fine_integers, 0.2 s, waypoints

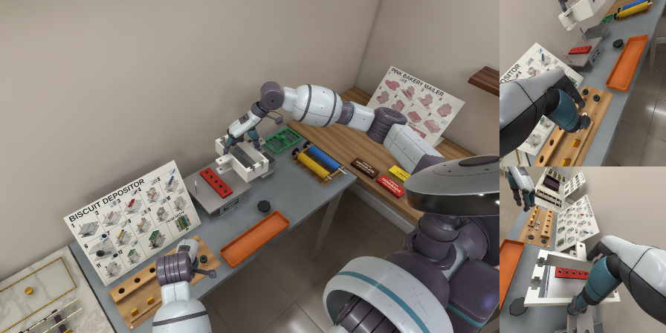R 746 -66 1130, -1 -1 -100, 43 90 -1, 75, tips 22 -7 153, 22 121 154, 8 56 79. L 524 331 993, 0 0 -100, -79 61 0, 11, tips 21 -36 153, 23 -80 155, 9 -54 93. Base. Camera 27 564 2052, 50 -47 -73, -66 -75 4
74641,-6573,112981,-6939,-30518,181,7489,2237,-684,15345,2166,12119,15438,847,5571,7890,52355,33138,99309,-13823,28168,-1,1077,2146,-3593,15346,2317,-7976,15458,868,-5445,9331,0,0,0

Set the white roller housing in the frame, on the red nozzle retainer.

80175,751,112502,-7009,-30731,87,5934,2314,3936,15458,2478,7379,15409,850,5491,7952,52313,33141,99337,-13727,28195,-54,1116,2170,-3636,15301,2263,-8011,15458,863,-5445,9277,35,64,5
